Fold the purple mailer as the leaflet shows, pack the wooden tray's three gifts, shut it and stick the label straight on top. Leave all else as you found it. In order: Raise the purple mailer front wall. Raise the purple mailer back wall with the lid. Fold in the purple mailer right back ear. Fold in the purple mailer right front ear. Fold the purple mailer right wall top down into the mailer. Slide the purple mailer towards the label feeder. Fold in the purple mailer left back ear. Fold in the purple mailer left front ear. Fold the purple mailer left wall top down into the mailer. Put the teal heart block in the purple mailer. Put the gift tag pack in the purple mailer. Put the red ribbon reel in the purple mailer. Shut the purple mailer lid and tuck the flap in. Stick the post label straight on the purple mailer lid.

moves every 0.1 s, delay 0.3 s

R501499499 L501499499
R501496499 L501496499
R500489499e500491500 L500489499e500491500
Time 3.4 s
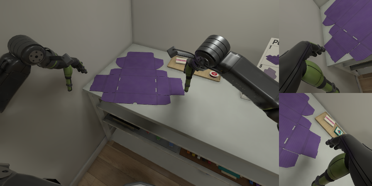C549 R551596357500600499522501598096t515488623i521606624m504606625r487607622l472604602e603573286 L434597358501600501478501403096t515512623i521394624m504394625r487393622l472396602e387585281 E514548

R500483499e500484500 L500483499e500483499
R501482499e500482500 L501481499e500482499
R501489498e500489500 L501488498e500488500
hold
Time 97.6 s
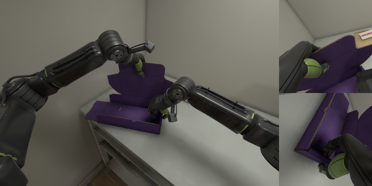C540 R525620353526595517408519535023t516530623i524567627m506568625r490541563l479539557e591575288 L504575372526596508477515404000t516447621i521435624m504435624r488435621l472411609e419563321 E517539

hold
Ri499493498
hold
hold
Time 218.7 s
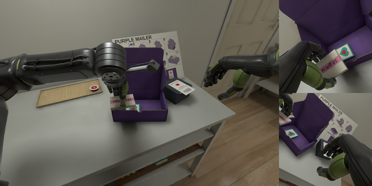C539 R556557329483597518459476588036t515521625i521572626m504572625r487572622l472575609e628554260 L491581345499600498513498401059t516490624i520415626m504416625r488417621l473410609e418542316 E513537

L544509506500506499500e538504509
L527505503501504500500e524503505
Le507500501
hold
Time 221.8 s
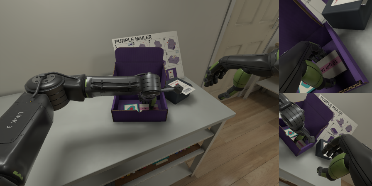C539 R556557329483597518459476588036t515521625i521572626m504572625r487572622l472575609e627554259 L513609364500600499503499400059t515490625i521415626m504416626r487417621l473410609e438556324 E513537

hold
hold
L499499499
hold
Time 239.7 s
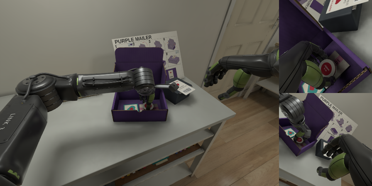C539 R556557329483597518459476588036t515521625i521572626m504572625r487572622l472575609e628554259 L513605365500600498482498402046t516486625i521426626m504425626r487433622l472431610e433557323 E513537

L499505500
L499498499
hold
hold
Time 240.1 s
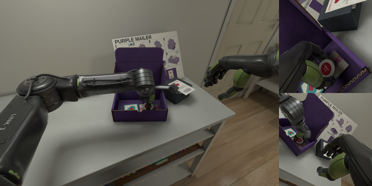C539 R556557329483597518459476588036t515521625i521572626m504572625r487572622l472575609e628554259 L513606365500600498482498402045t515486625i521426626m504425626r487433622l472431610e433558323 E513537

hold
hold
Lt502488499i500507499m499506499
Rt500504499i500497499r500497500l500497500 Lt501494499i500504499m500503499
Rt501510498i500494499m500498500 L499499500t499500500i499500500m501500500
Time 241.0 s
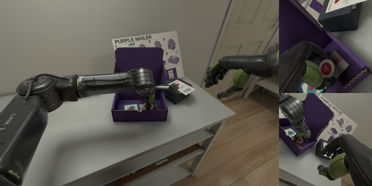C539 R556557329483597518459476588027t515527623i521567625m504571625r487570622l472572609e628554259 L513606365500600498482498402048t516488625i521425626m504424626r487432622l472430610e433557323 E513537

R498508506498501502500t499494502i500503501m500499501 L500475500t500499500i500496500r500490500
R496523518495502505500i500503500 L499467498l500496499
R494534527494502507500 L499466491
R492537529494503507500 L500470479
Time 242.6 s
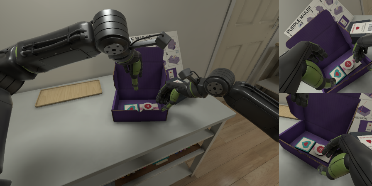C539 R519590349447584488478500597030t515524625i521569625m504569625r487570622l472572609e606574283 L496554351514598513492514401058t516490625i521417626m504417626r487417622l472415609e416538314 E513537

L490466529506497494500e498494497
L496475536506496494500e506497502
L501485541505497495500e511500506
L502494544504498497500e513503508
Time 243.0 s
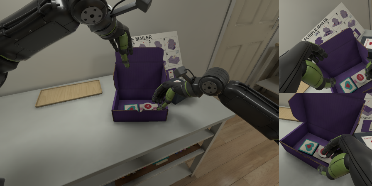C539 R518590349447584488478500598030t515524625i521569625m504569625r487570622l472572609e605574283 L491540361521595521498522403058t516490625i521417626m504417626r487417622l472415609e413534311 E513537

L502499534
L501500515501499499500
hold
L500499498
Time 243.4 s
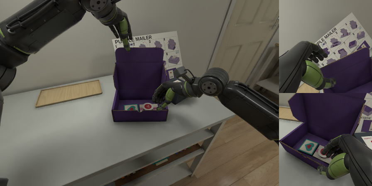C539 R518590349447584488478500597030t515524625i521569625m504569625r487570622l472572609e605574283 L491536378525593527502527404058t516490625i521417626m504417626r487417622l472415609e417535313 E513537

hold
hold
L501499499
L502499498
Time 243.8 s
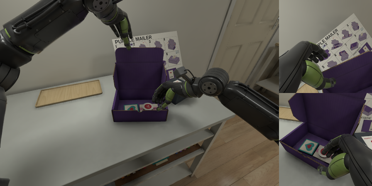C539 R518590349447584488478500597030t515524625i521569625m504569625r487570622l472572609e605574283 L491536379525593527503527404058t516490625i521417626m504417626r487417622l472415609e418535314 E513537

R500499499
hold
hold
R495506498t500501500i500499500m500499500r500499500l500499500 L501507500t499488500i500510500m500513500r500512500l500513500
R491513497 L501516502
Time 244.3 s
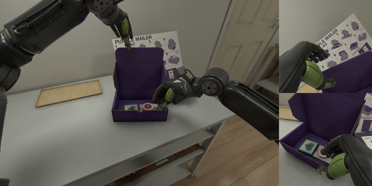C539 R518590349447584488478500597030t515524625i521569625m504569625r487570622l472572609e605574283 L491537379525593527503527404058t516490625i521417626m504417626r487417622l472415609e418535314 E513537

R490516497 L500520504t500489499i500512499m500506499r500507500l500506500
R490515497e496507501 L499520503t500496499m500503499r500504500l500503500
R490516496e496506501 L500520502t500497500m500502500
R490514497e496506501 L500518502t500496500i500502500m500503500
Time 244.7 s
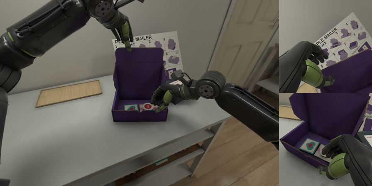C539 R516594348447584488478500597028t515525625i521568625m504568625r487569622l472571609e604577283 L492541380525593527503527404038t515480625i521426626m504428626r487427622l472426609e417538314 E513537

R494508498 L501510501t500499500i500500501m500501500
Lt501493498i500504499m500503499
R501499499 Lt500501500i500499500m499500500
Lm500499500
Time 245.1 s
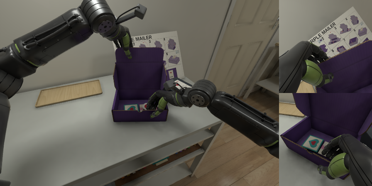C539 R512601347447584488478500597028t515525625i521568625m504568625r487569622l472571609e603579284 L491550382525593527503527404029t515475624i521431625m504431625r487430622l472428609e415542314 E513537

hold
Rl500499501
L500498499
hold
hold
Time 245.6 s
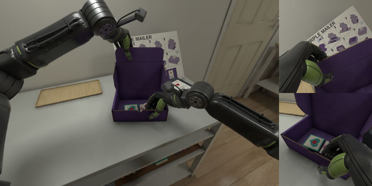C539 R511601347447584488478500597028t515525625i521568625m504568625r487569622l473571610e603579284 L491550382525593527503527404030t515475624i521431625m504430625r487430622l472428609e415542314 E513537

hold
Rt500506500i500496500m500495500r500495500l500494499 Lt500496500i500505500m500504500r500505500l500505500
hold
Rt500506500i500496500m500495500r500495500l500494500 Lt500496500i500505500m500504500r500506500l500505500
Rt500505500i500496500m500495500r500495500l500495500 Lt500497500i500505500m500504500r500506500l500505500
Rt500505500i500496500m500495500r500495500l500495500 Lt500497500i500505500m500504500r500506500l500505500
Rt500505500i500495500m500494500r500495500l500495500 Lt500497500i500506500m500505500r500506500l500505500
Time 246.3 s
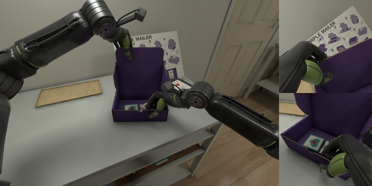C539 R512601347447584488478500597018t515531625i521564625m504563625r487564622l473565609e603579284 L491550382525593527503527404022t515472624i521435625m504434625r487435622l472433609e415542314 E513537

Rt500505500i500495500m500494500r500495500l499495500 Lt500497500i500506500m500505500r500506500l500505500
Rt500505500i500495500m500494500r500495500l499495500 Lt500496500i500506500m500505500r500506500l500505500
Rt500501500i500495500m500494500r500495500l500495500 Lt500496500i500506500m500505500r500506500l500505500
Ri500495500r500495500l500496500 Lt500496500i500506499m500505500l500505500
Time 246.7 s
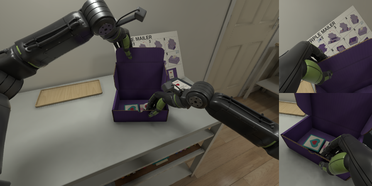C539 R512601347447584488478500597006t515537625i521559625m504556626r487557622l473559609e603579284 L491550382525593527503527404012t515468624i521442626m504440625r487443622l472440609e415542314 E513537

Rt500500499i500495500 Lt500496500i500504499m500505500l500504500
Rt502517495i499495498m500497498r500495500l499496500 Lt500498500i500501500m500505500
Rt503530487i499489494m501494496 Lt501488496i499507498m500502499r500504499l500504500
Rt505538481i499484492m501492495 Lt502476490i499514494m500504497r501504498
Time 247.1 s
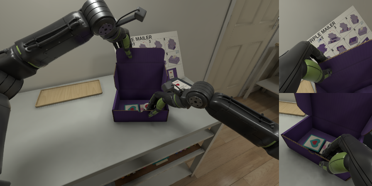C539 R512601347447584488477500597001t515536625i521554626m504551626r487551622l473554609e603579284 L491550382525593527503527404002t515464624i521448626m504446625r487449622l472446609e415542314 E513537

Ri499483491m501491494 Lt504467483i498519490m501506495r501506497l501502499
Rm500491495r501496498 Li498518491l502503499
Rr501497498l496500500 Lt504468484i497519491m500507497
Rt504534482r501496498 Ll501502499
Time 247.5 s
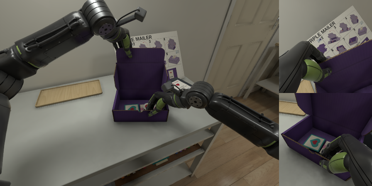C539 R512601347448585488477500597000t515540624i520554625m505551625r487548622l474551609e602579284 L491550382525593527503527404000t516461624i522450625m505449624r487450622l472448609e415542314 E513537

Li497520491l501503499
Ll501502499
hold
hold
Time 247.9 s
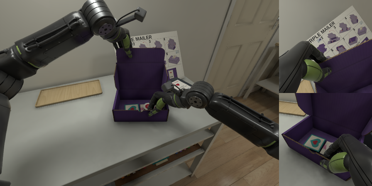C539 R511601347448584488477500597000t514541624i517553624m503551625r487548622l473551609e602579284 L491550382525593527502527404000t516462624i521450626m503449624r487450622l472448609e415542314 E513537

L500498499
hold
L500500493505499501500
L500503483513499501500
L500505481519499500500
Ri503483492l497500500 L500507487520500500500e485511493
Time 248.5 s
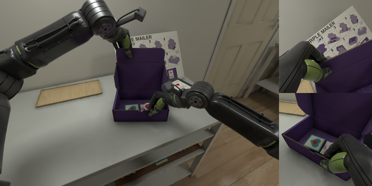C539 R511601347448584488477500597000t514541624i517553624m503551625r487548622l473551609e602579284 L491550382525593528503528404000t516462624i522450626m503450624r487450622l473448609e414542314 E513537

L500509492520500501500
L500511495520499501500
L500513497520499500500
Rt504533482l495500500 L500515498520499501500
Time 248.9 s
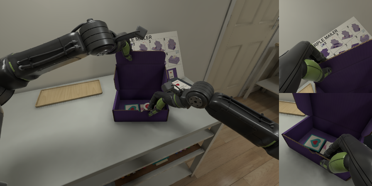C539 R512601347448584488477500597000t514541624i518553624m503551625r487548622l473551609e602579284 L492551376525580555502557418000t516462624i522450626m503450624r487450622l473448609e408547311 E513537

L500517499520499501500
L500519501519499501500t503468484i497521490m501505497
L500521502519500500500e498522498
L500522503519500500500
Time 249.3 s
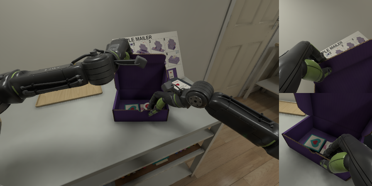C538 R511601348448585488476500597000t514541624i518554625m503551625r487548622l473551609e602579285 L492552376524558578502580440000t516461624i522449626m503449624r487450622l473448609e405555311 E513537

L500523504519499500500
L500525505519499501500t503470484i498522489m501507496r502508497
L500522505514500501500
L500515504505500500500
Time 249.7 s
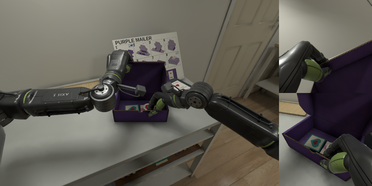C538 R511602348448585488476500597000t514541624i518554625m503551625r487548622l473551609e602580284 L492558376523532592501594467000t515461624i521449626m504448625r486448622l473448609e405565310 E513537

hold
hold
L500510501t502476489i499516493m500506498r501507497l500501500
Rt503533483l494500500 Lt501491497i500505498m500502499r501502499l500501500
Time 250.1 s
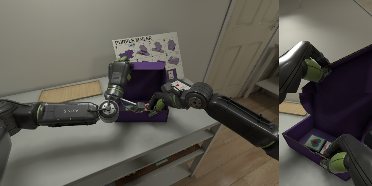C538 R511602348448585488476500597000t515541624i518554625m503551625r487548622l473551609e602580284 L492561378523518596501598481000t515461624i520449626m504448624r487448623l473449609e406570310 E513537

L500511501t500501500i500499500m500499500r500499500l500499500
L500511501496500500500t500503500i500496501m500497500r500497500l500498500
L501508501489498500500t500505500i500494501m500496500r500496500l500496500
L501504500482497500500t500517500i500483498m500489499r501485499l500479500
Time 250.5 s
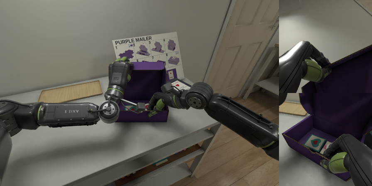C538 R511602348448585488476500597000t514541624i518554625m503551625r487548622l473552610e602580284 L492561377523518596501598481000t515462624i521448626m504446625r487446623l472449609e406570310 E513537

L501502499479497501500t500524500i500476497m500482499r500481498l502471498
L501501499479497501500t500514500i499478495m500485498r501484497l501481499e501484504
L501500498479497501500t500504500i500491499m500485498r502488496
L501498498479497502500i500501501r502492497
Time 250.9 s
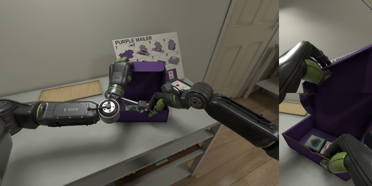C539 R511602347448585488477500597000t514541624i518553625m503551625r487548622l473552610e602579284 L492564377521534592502594465025t515474624i521434626m504434625r487433623l472434610e407568310 E513537

Rm501491496l493499500 L501497498479498502500i500505502r501496499
L502497497479498501500i500506501m500502501r500502501
Re501501499 L502498497479498502500i500507501m500507502r499506502e508481505
L502499498479498503500i500508500m500508501r499507502
